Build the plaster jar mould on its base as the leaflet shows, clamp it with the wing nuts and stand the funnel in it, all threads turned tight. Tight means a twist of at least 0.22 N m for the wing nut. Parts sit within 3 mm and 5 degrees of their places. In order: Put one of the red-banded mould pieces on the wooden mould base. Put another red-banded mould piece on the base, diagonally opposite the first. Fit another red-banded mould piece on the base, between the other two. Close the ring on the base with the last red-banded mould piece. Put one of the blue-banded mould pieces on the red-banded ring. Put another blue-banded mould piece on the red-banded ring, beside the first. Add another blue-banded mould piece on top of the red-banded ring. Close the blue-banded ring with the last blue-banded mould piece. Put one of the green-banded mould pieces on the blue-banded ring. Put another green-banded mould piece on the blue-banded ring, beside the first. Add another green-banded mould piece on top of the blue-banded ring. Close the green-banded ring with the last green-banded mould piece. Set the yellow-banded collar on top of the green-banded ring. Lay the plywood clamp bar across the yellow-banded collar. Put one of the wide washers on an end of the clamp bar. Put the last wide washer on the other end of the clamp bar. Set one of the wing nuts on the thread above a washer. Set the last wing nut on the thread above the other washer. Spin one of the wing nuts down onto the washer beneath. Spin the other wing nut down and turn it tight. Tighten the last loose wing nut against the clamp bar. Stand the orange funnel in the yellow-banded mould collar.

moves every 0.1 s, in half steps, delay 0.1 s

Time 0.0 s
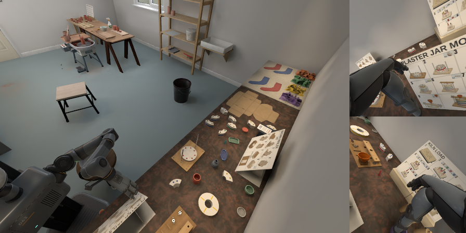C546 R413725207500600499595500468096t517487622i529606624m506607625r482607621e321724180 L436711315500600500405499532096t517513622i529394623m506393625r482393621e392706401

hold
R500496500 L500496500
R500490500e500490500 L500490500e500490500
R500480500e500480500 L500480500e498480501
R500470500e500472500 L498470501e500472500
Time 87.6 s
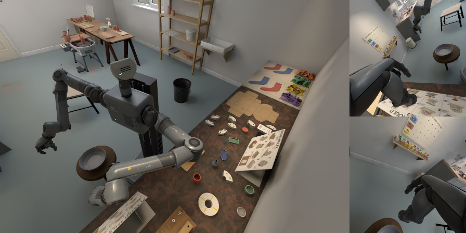C546 R290728383500600500404500471031t517514623i526578625m506543575r487540567e310638472 L426686299500600500599500489032t516487623i526421625m506456574r487460567e523647342

L555516431500470500500
L567532415500458500500
L574542407500446500500
L576548404500440500500
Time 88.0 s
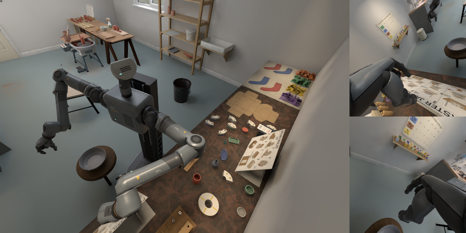C546 R290728383500600500404500471031t517514623i526578625m506543575r487540567e311638472 L439690283500600500599500516032t516487623i526421625m506456574r487460567e526645345

L579552407500434500500
L582554413499430499500
L584554422497430500500
L587556431497428500500
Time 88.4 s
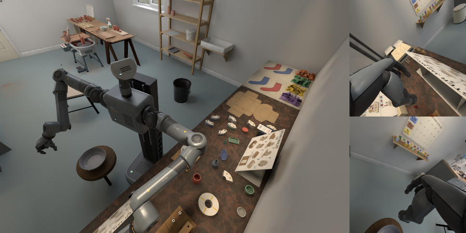C546 R290728383500600500404500471031t517514623i526578625m506543575r487540567e310638472 L454700265500600501582499557032t516487623i526421625m506456574r487460567e528645348

L591556442499428499500
L593554452500428500500
L596556463499428501500
L601558473497428500500
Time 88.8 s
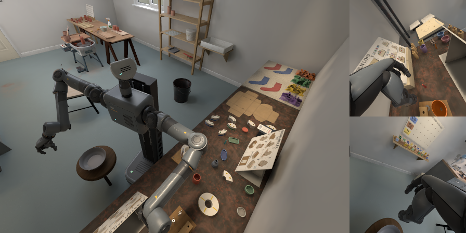C546 R290728383500600500404500471031t517514623i526578625m506543575r487540567e310638472 L477714251500600501535499594032t516487623i526421625m506456574r487460567e530647349

L605558482499428499500e504508504
L609556494499428499500
L613556503499428499500
L615558516500428500500
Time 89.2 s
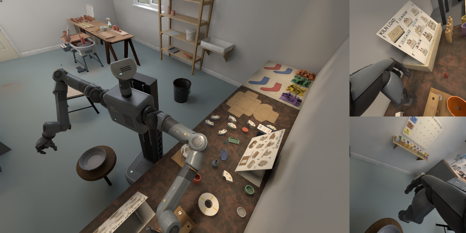C546 R290728383500600500404500471031t517514623i526578625m506543575r487540567e310638472 L500726248500600500481500598032t516487623i526421625m506456574r487460567e531649351

L616558524500434500500
L618556531500438500500
L612556534501446499500
L603554532500454497500
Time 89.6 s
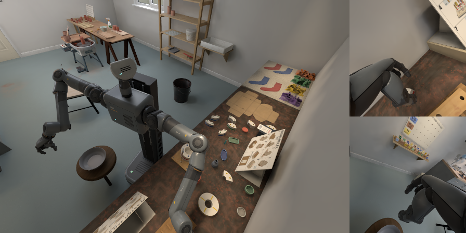C546 R290728383500600500404500471031t517514623i526578625m506543575r487540567e310638472 L526739253499600500437499577032t516487623i526421625m506456574r487460567e533652353

L589550527500466497500
L572544522500480500500
L559546519500490500500
L555554517
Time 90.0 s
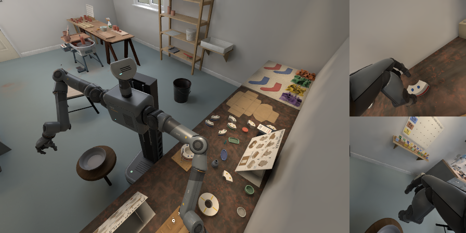C546 R290728383500600500404500471031t517514623i526578625m506543575r487540567e310638472 L545749259500600500421500562032t516487623i526421625m506456574r487460567e534656354

L539552511
L516542506
L501524501
hold
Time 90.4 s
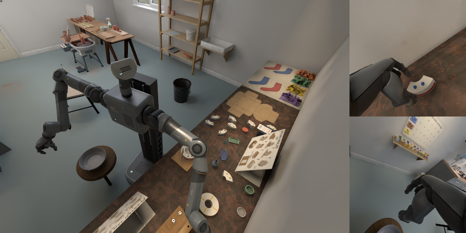C546 R290727383500600500404500471031t517514623i526578625m506543575r487540567e310638472 L551760261500600500421500561032t516487623i526421625m506456574r487460567e534663354

hold
L500498500
hold
L497504494
L490508491
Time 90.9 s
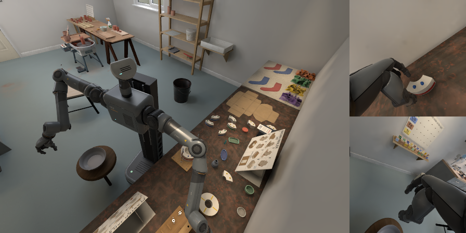C546 R290728383500600500404500471031t517514623i526578625m506543575r487540567e310638472 L551760261500600500421500561032t516487623i526421625m506456574r487460567e534664354

L487520488
L488534489
L494538492
L497532497
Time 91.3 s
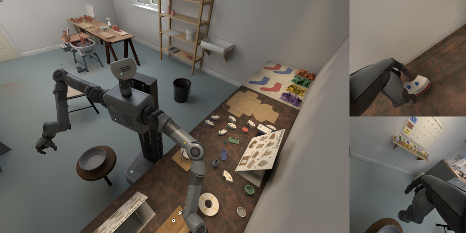C546 R290728383500600500404500471031t517514623i526578625m506543575r487540567e310638472 L549764259500600500421500561032t516487623i526421625m506456574r487460567e531669352

L500518500
L501506501e497500494
hold
Lt501499500i500501500
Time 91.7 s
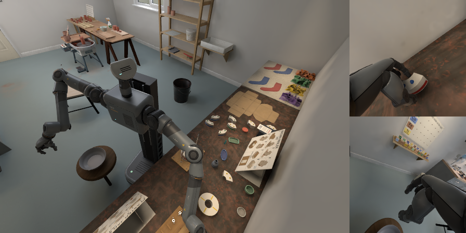C546 R290728383500600500404500471031t517514623i526578625m506543575r487540567e310638472 L549769258500600500421500561032t516487623i526421625m506456574r487460567e530672351

Lt500493500i499506500
Lt500488500i499512500
Lt500488500i499512500
Lt500491500i499506500
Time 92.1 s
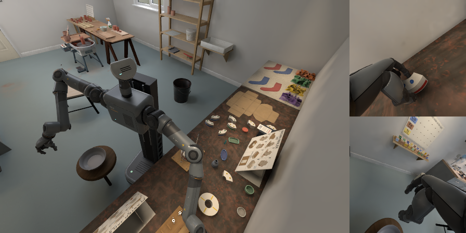C546 R290728383500600500404500471031t517514623i526578625m506543575r487540567e310638472 L549769258500600500421500561023t516481623i526427625m506456574r487460567e530672351

L500500500500502500500t501501500i500503499
Lt501491498i499513496m500500499r500500498
Lt502480494i498523492m500500497r500500497
Lt503473491i498527489r500500497
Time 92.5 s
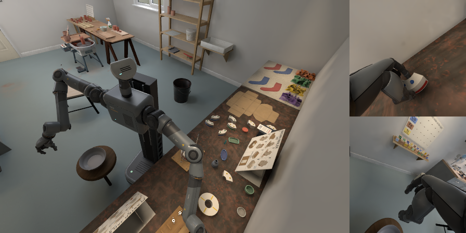C546 R290728383500600500404500471031t517514623i526578625m506543575r487540567e310638472 L549769258500600500421500562017t517478624i525432625m506456574r487460566e530672351

Lm500500497r500500497
Lt505473491i498528489m500500497r500500497
Lm500500497r500500497
Lt507474492m500500497r500500497
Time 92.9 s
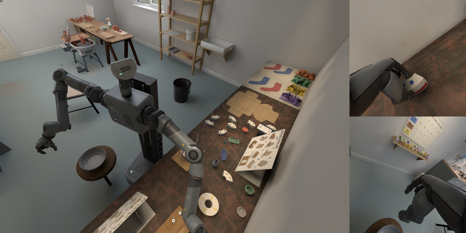C546 R290728383500600500404500471031t517514623i526578625m506543575r487540567e310638472 L549769258500600500421500562014t514475623i525433625m506456570r487460562e530672351

Lt507475493i498526490m500500497r500500497
L499492501t507477494i498525491m500500497
L499480501t507478494i498523492m500500497r500499498
L501460499t506480494i498522492
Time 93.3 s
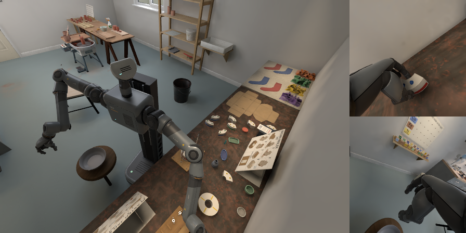C546 R290728383500600500404500471031t517514623i526578625m506543575r487540567e310638472 L548769258500600500421500562014t514476623i525433625m506456566r487460558e530672351

L500438500t506481495i498520493m500499498r500499499
L501416501t505483496i498518494r500499499
L501402501r500499499
L500402500r500499499
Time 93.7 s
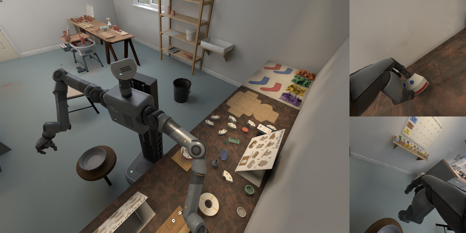C546 R290728383500600500404500471031t517514623i526578625m506543575r487540567e310638472 L549756258500600500421500562016t515476623i525433625m506455564r487458557e533662353

L499414499
L500436500t505481495i498519493
L500460500
L500480500t505480495i498520493
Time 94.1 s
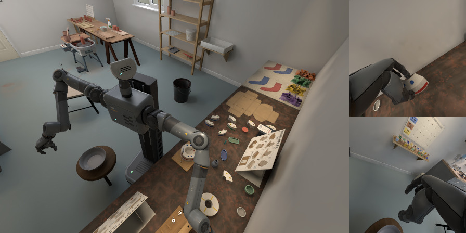C546 R290728383500600500404500471031t517514623i526578625m506543575r487540567e310638472 L549738258500600500421500562016t515476623i525433625m506455563r486457556e535649356

Lt505478494i498522492
Lt505477494
hold
hold
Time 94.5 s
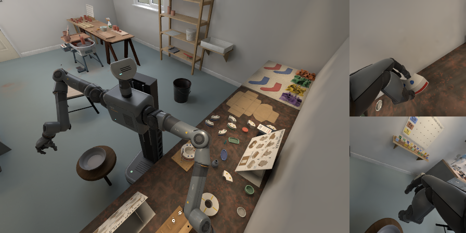C546 R290728383500600500404500471031t517514623i526578625m506543575r487540567e310638472 L549735258500600500421500562016t515476623i525433625m506455563r486457556e535647356

Lt506479494 B498500500
B494500499
B489500497
B482500494
B476500492
